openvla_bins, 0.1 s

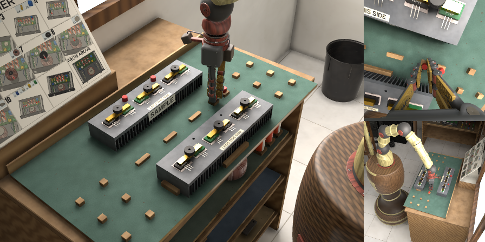R 90 -77 1349, 2 75 67, 35 -63 70, 13. Base. Camera 890, -2 -74 -67

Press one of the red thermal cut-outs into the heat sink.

128 124 124 128 128 128 0 128 128 128
